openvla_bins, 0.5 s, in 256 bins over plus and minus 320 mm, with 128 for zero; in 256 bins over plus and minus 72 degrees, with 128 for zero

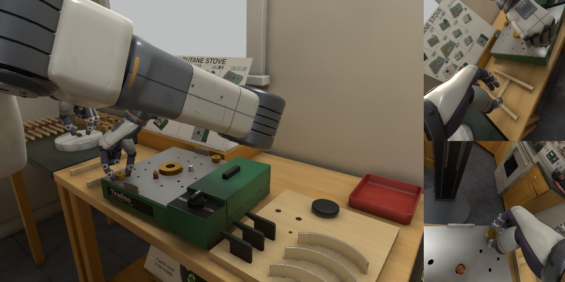R -232 81 747, 3 94 34, -93 15 -32, 9, tips 14 29 124, 20 63 126, 6 43 72, -10 40 64, -21 39 57. L -382 -32 866, 3 94 34, -96 12 -24, 24, tips 15 -27 124, 24 -67 126, 6 -67 125, -10 -41 66, -21 -39 59. Base. Camera 1186, -3 -94 -34

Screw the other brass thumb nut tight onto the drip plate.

128 128 128 128 130 129 0 130 132 126 129 124 126 128 128 126 128 128 126 128 128 127 128 128 128 128 128 128 65 128 128 128 128 128 128 128 128 128 128 128 128 128 128 128 128 128 128
